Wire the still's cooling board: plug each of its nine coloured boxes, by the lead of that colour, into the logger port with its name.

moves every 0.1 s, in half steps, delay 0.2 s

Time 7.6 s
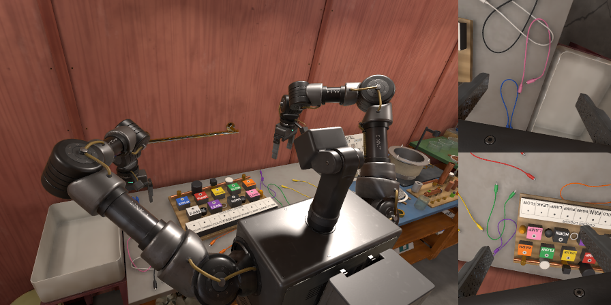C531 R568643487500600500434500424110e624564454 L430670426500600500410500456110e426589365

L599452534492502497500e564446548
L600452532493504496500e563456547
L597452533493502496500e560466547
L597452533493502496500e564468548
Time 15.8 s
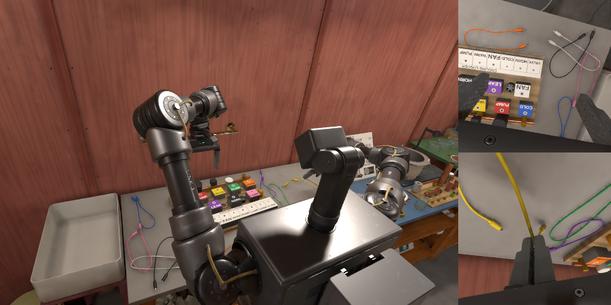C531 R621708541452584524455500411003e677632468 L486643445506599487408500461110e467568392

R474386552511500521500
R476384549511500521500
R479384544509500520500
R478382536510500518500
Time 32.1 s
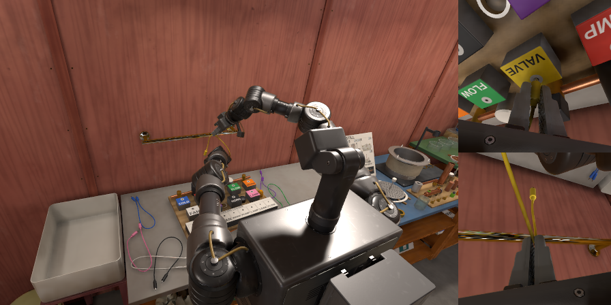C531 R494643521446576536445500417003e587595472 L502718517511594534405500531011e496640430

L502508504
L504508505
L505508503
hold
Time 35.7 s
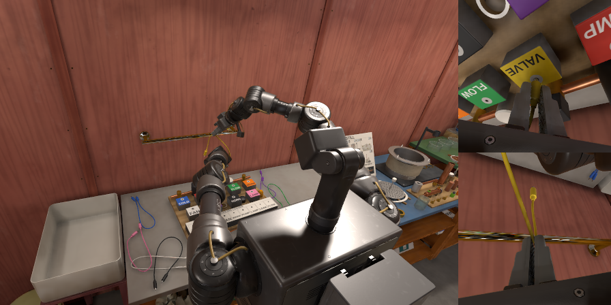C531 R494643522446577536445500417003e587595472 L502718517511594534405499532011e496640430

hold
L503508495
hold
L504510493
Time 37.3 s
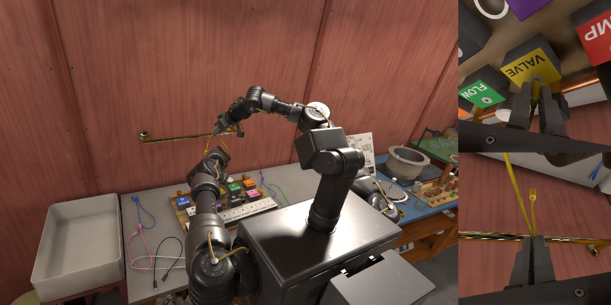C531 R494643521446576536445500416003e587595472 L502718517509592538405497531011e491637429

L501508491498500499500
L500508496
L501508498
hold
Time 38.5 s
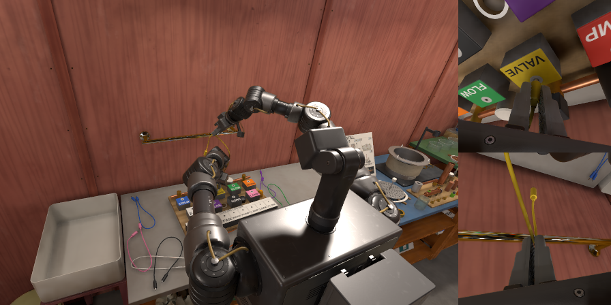C531 R494643522446577536445500417003e587595472 L502718517509591540405496530011e488636429

L489510488
hold
L486508489
L486510491
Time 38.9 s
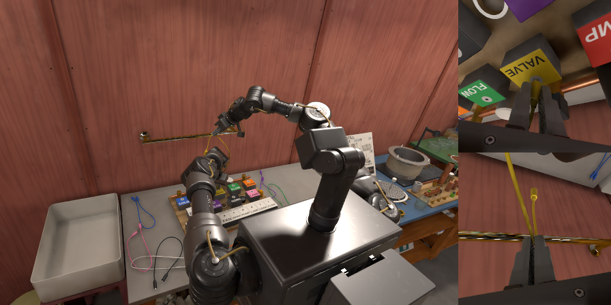C531 R494643522446576536445500417003e587595472 L502718517510591540405497531011e486636429

L487510494
L489510495495500504500
R496500500 L491508499
L494510501
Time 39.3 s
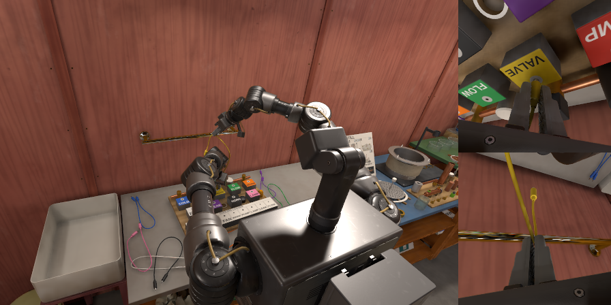C531 R494643522446576536445500417003e587595472 L502718517511591540405498531011e486636429

R497502501 L497510501498500503500
L499508502
L499508502499502502500
L502508501
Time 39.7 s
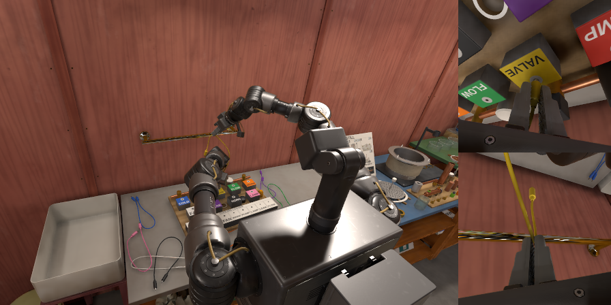C531 R494643521446576536445500416003e587595472 L502718517510592539405497532011e489637429

hold
R501500503 L502510501
L501508503
L500508504
hold
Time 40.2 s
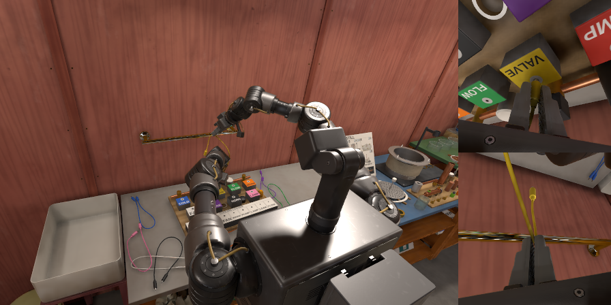C531 R494643521446576536445500416003e587595472 L502718517510592538405497532011e490637429

R499502502 L498508506
L498508511
hold
L499508513
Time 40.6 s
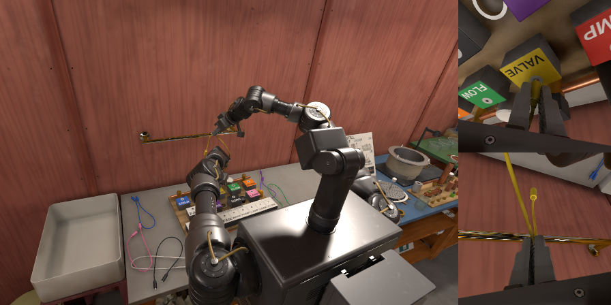C531 R494643521446576536445500416003e587595472 L502718517510592537405497532011e491638429

hold
L498508511
L498508506
L499508502504502500500
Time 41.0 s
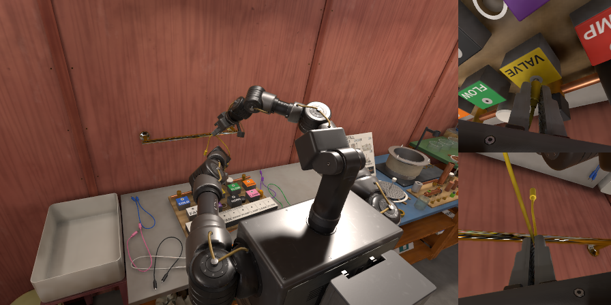C531 R494642521446576536445500417003e587595472 L502718517510593536405498533011e494639430

L498508499
L499508497
L500508496
L500508496
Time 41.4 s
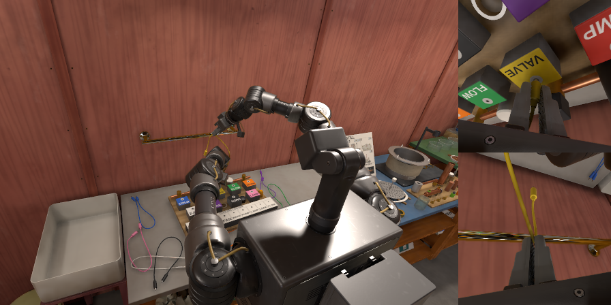C531 R494643521446576536445500417003e587595472 L502718517510592538406497533011e489637429

hold
hold
hold
L501510498
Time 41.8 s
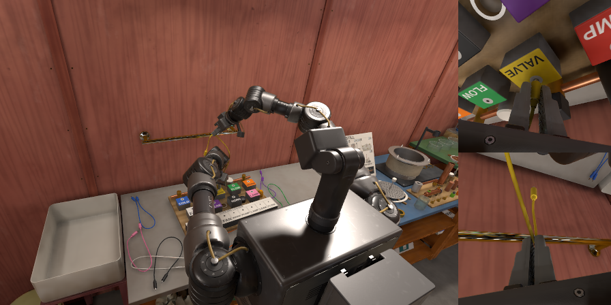C531 R494643522446577536445500417003e587595472 L502718517510592539406496533011e488637429

L503510499
L503508499497498501500
L504508500
L506510502
L508510503
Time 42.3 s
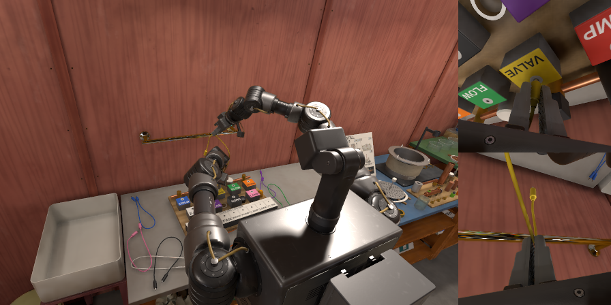C531 R494643521446576536445500416003e587595472 L502718517510592539406496533011e489637429

L510508504
L512508503
L516508505
L517508506
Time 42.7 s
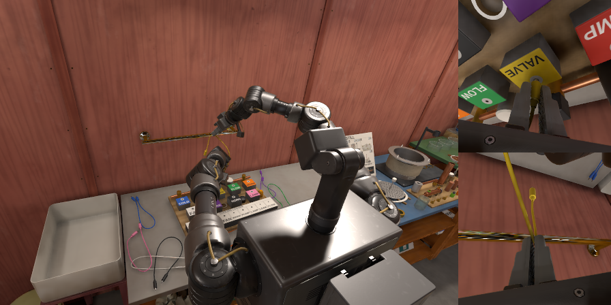C531 R493643521446577536445500416003e587595472 L502718517509592538405496532011e491638429

L520508506
L519508503
R504502505 L516508501
L513508499
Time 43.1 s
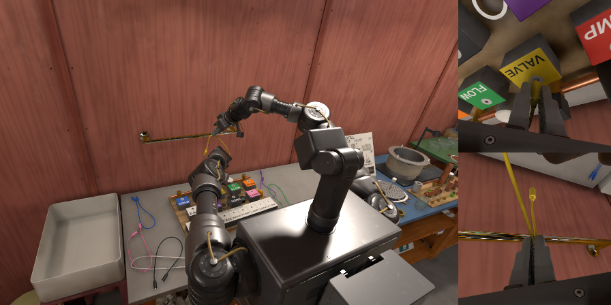C531 R493643521446577536445500416003e587595472 L502718517507592538405495531011e493638430

L508508498500500496500
L507508497499498494500
R500500500 L502508497499496494500
L500508496
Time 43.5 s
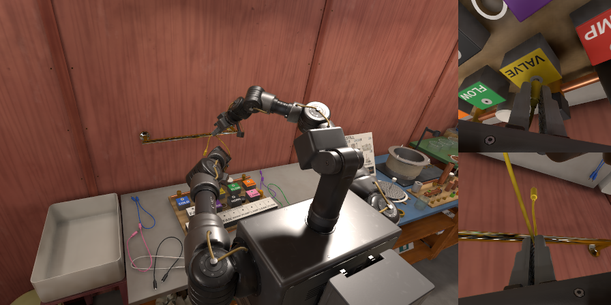C531 R494643522446577536445500416003e587595472 L503718517508592538405495531011e491637430

L498508496
L498510496498498499500
R497500501 L495510497
L495508497
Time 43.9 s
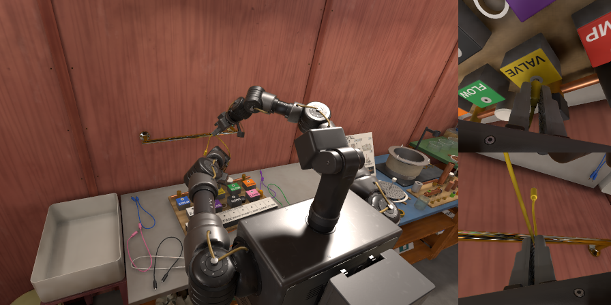C531 R494643522446577536445500417003e587595472 L502718517509592539405497530011e489637429

L498508496
L499508494
hold
R500500500 L498510492
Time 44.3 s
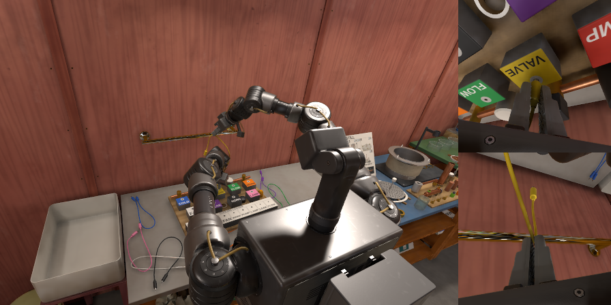C531 R494643522446576536445500417003e587595471 L502718517509592539404497529011e489637429

R502500501 L501510491
L502508489
L501508487
L502510485
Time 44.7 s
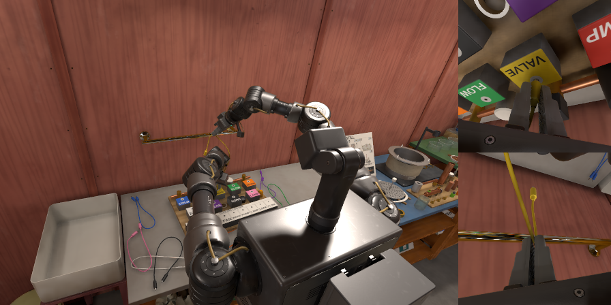C531 R494643522446577536445500417003e587595472 L502718517509591540404496529011e487637429

L503510483
L505510482
L504510486
L504510490
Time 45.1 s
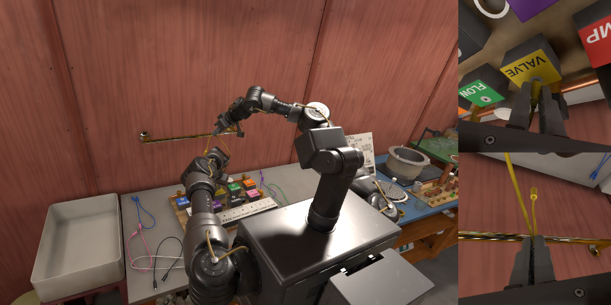C531 R494643522446577535445500416003e587595472 L502718517508591541404496528011e486636429

L503510495
L503510499494498498500
L503508499496498500500
hold
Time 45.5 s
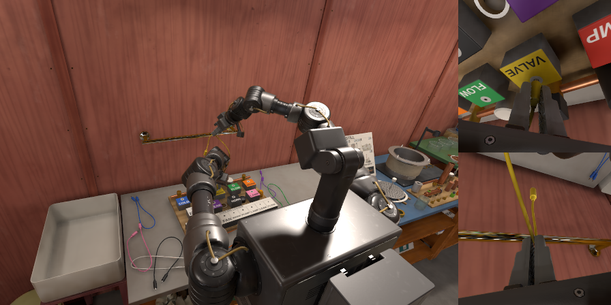C531 R494643522446577535445500416003e587595472 L502718517508591540404496529011e488637429

hold
L501510498
L501516498
L501520498
L503524499
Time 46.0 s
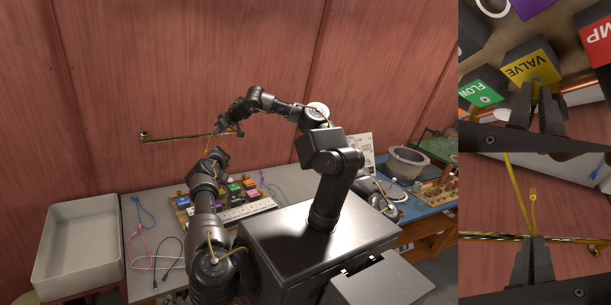C531 R494643522446577536445500416003e587595472 L502718517508592539404496528011e490637429

L503526499
L503526499
L503528499
hold
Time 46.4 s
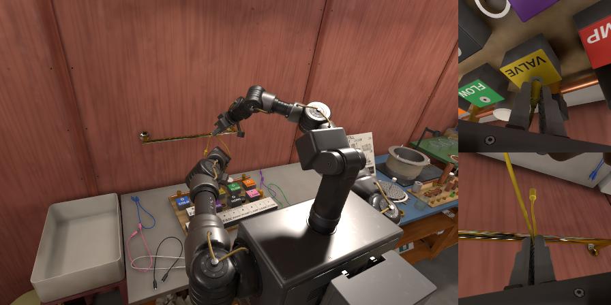C531 R494642521446576536445500416003e587595472 L502718517508591540404496528011e490638429

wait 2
L503532499
L503536499
L503538499
L503538499
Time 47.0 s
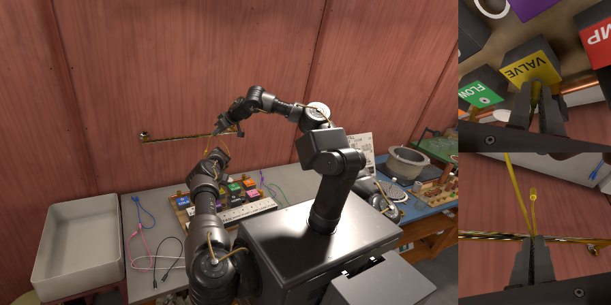C531 R494642521446576536445500417003e587595472 L502719517508591540404496528011e490638429

L503538499
L503538499
hold
hold
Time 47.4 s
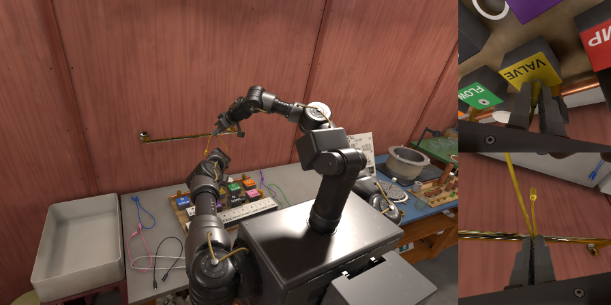C531 R494642521446576536445500417003e587595472 L502719517508591540404496528011e491639429

L503526499496500500529
L503514499
L503512499
L502504501
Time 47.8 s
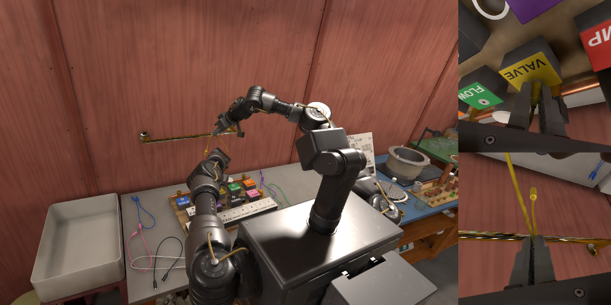C531 R494642521446576536445500417003e587595472 L502719517508592539404496527012e491639429

hold
hold
hold
hold
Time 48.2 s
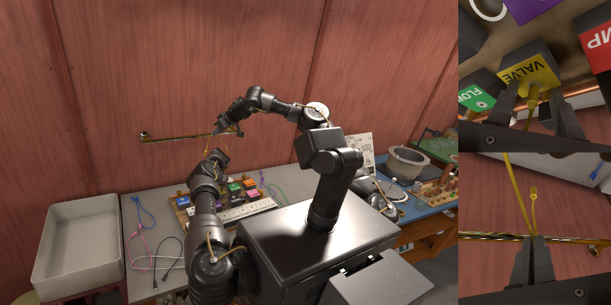C531 R493643522446577536445500416003e587595472 L502720517508592538404497527040e491639429

hold
L499468487500502500506
L495434471
L482408446501504498500
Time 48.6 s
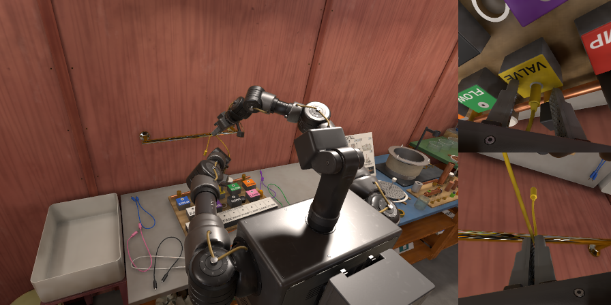C531 R494643522446577536445500417003e587595472 L503720517508592538404497528040e491639429

L475412423501510498500e380404458
L464420407502518497500e371408442
L461432400502524497500e377422432
L460444409502532497500e388446430
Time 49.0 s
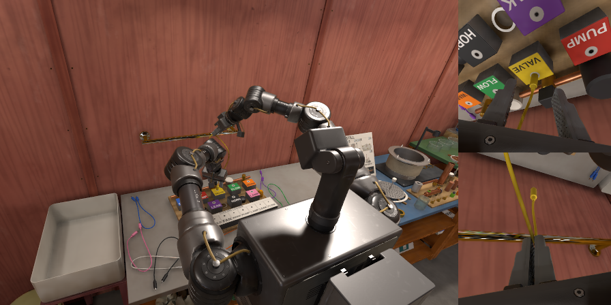C531 R494643522446577535445500416003e587595472 L500705506510592539405497532046e474625425

R500502496 L463452424502540497500e408462435
R503512473501490503500 L461460438502544497500e424472440
R508526446503480507500 L461464442502544497500e433476441
R513536423503470511500 L462466443505542496500e442474442
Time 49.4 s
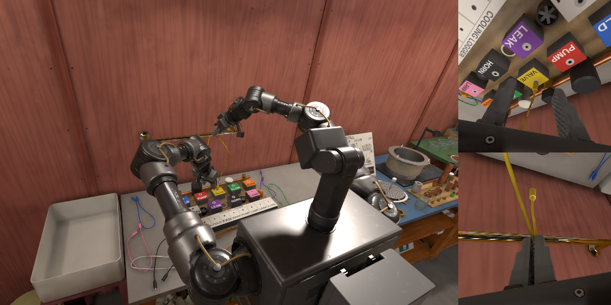C531 R494643521446577535445500416003e587595472 L492694489520591537415498552046e452613412

R516542411503466511500 L466464445505542496500e448476444
R516542404503464511500 L466466445502542497500
R514544400503464511500 L465468447502542497500
R512544401501464513500 L469474455502536497500
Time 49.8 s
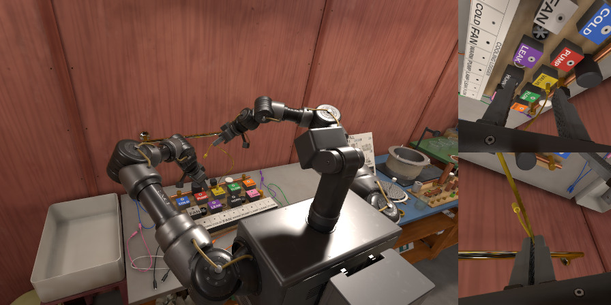C531 R496650506436572526462499407003e600599478 L485687479532589532433497574046e440608401

R513546404501464513500e548544521 L477480465502526497500
R515542408503466511500 L488488481501516498500
R516538415503468511500
R512530432502474508500
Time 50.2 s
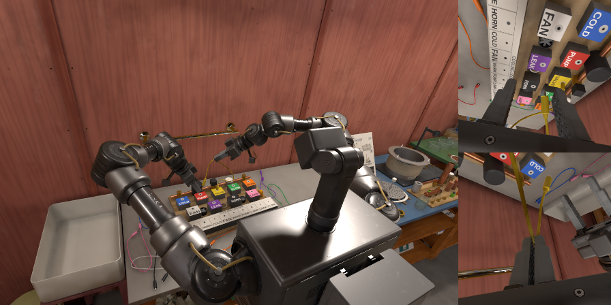C531 R498659487426566511485499401003e611607483 L479683470541588526451497587046e434605393

R507522452501482506500
R503512473501490503500
hold
hold
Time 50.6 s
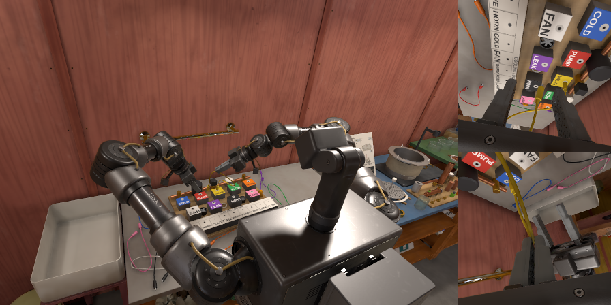C531 R500664475422562500500501400003e616614485 L479682470541588525452497588046e434604392

hold
hold
hold
hold
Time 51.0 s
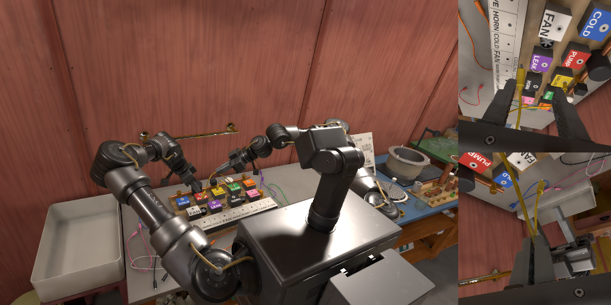C531 R500664475422562499501500400003e616615485 L479682470541588525452497588046e434604392

hold
hold
hold
hold
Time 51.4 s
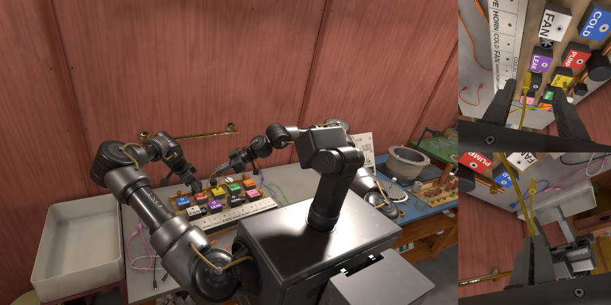C531 R500664475422562499501500400003e616615485 L479682470541588525452497588046e434604392

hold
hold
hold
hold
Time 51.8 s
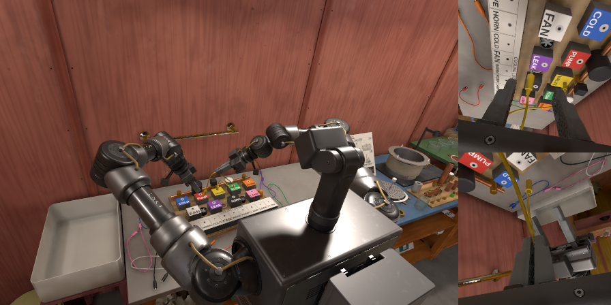C531 R500664475422562499501500400003e616615485 L479682470541588525452497588046e434604392

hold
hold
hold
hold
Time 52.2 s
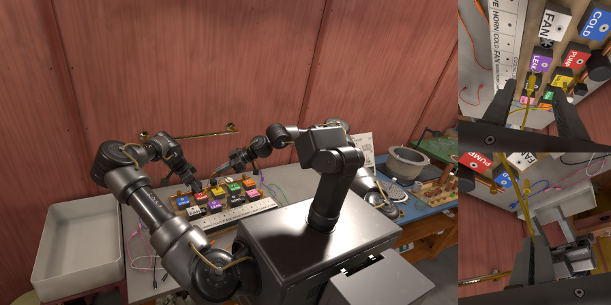C531 R500664475422562499501500400003e616615485 L479682470541588525452497588046e434604392

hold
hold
L513516506497500508500
L528532515496498514500
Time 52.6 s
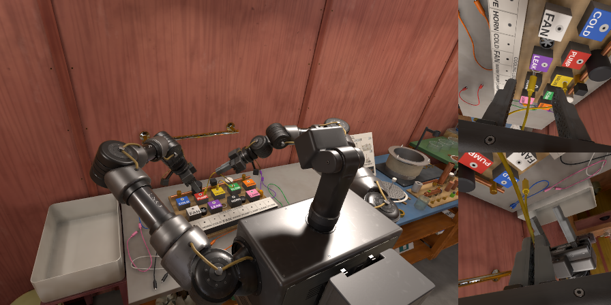C531 R500664475422562499501500400003e616615485 L479682470541588525452497588046e434604392

L541544521494498520500
L543544525493498522500
L537538521494498520500
L526530514496498514500
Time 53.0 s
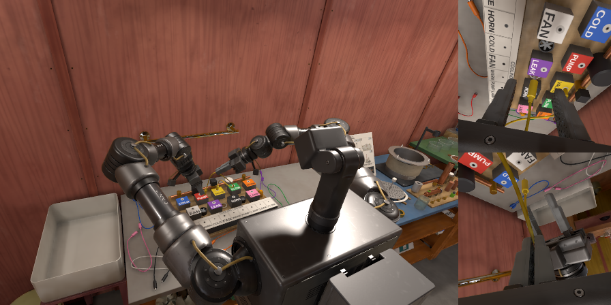C531 R500664475422562499501500400003e616615485 L485688473532592523452495587046e439605399

L515516507497500508500
hold
hold
hold
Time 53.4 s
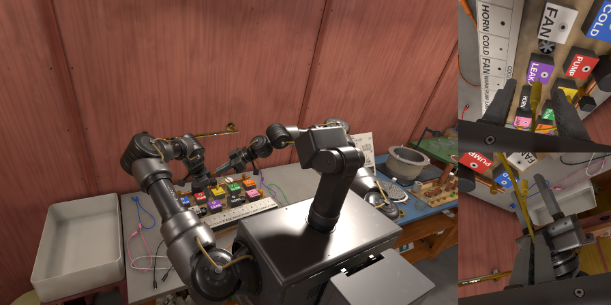C531 R500664475422562499501500400003e616615485 L489694476524595520452494587046e448606407

hold
L500500500500500500460
L500500500500500500460
L500500500500500500460
L500500500500500500464
hold
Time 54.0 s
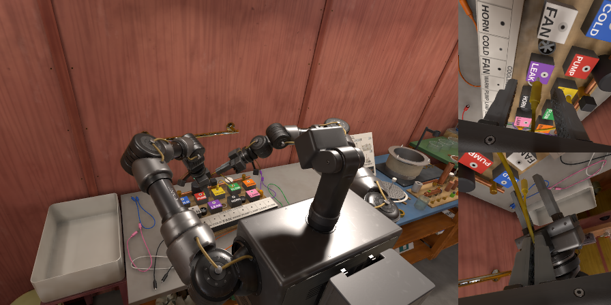C531 R500664475422562499501500400003e616615485 L489694476524595520452494587036e449605407

hold
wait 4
R500500500500500500540
R500500500500500500540
R500500500500500500540
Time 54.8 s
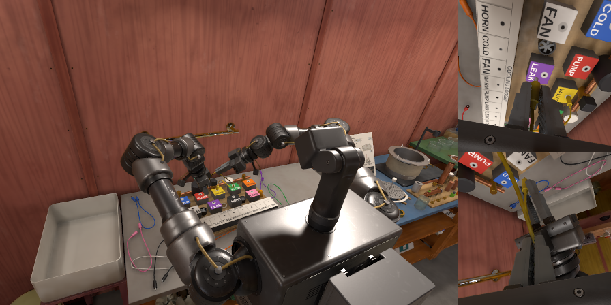C531 R500664475422562499501500400003e616615485 L489694476524595520452494587011e449606407

R500500500500500500540
R500498500500500500540
R501498498500500500540
R501498498500500500536
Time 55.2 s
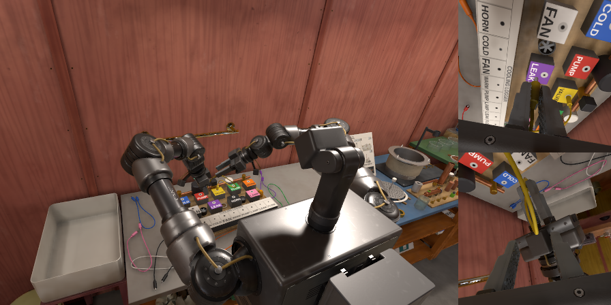C531 R500664475422562499501500400047e616615485 L489694476524595520452494587011e449606407

R500500500
hold
hold
hold
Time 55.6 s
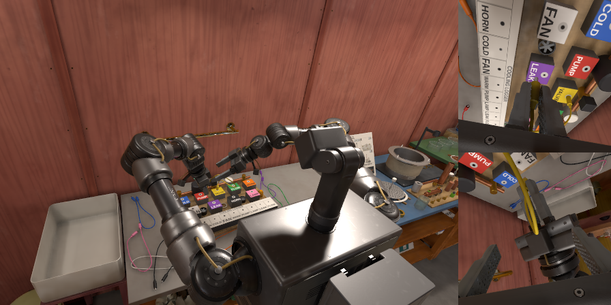C531 R500664475422562499501500400091e616615485 L489694476524595520452494587011e449606407

hold
R508482498
R524452499
R547430501501498498500e546448487 L493502481502500497500
R572428503502494494500 L482508451504500486500e440508453
R591454505504490486500 L467518420505500477500
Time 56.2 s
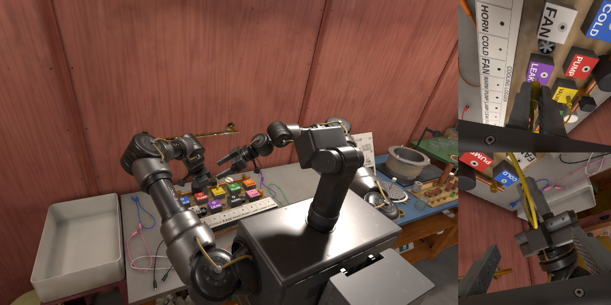C531 R502661475422562499501500400091e618613484 L489694476524595520452494587011e449606407

R606492508506486480500 L458526402506500471500
R612526509508482476500 L459542408505500473500
R621540515509480475500 L469566426505500477500
R622542516508480472500e568492482 L484578454502502485500
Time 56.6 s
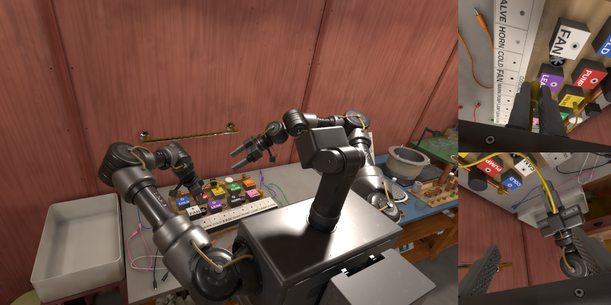C531 R518651476426568497507503400091e632604481 L484697463535591523451496587011e434609395

R624542517508480472500e563490478 L494576480
R622540516508480472500e563492478 L497556493
R619540514509480475500e556496479 L500528500
R607536513508482476500
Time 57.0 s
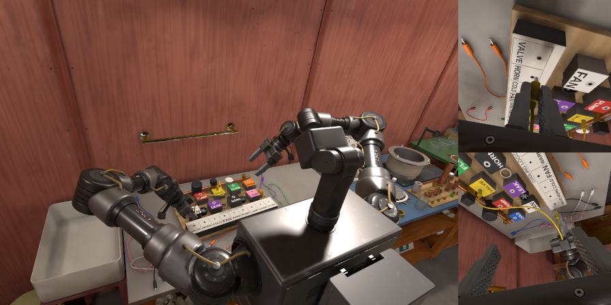C531 R544660479441581492522506403091e649603477 L480712452546585525452500588011e423624385

R589530509506486480500
R560518507504490486500
R528510504 L498500499
hold
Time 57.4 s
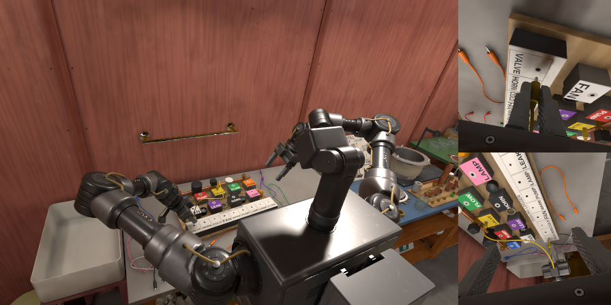C531 R562665481453588490533507406091e656603474 L480714453545586525452500588011e423624385

hold
hold
hold
L500508500
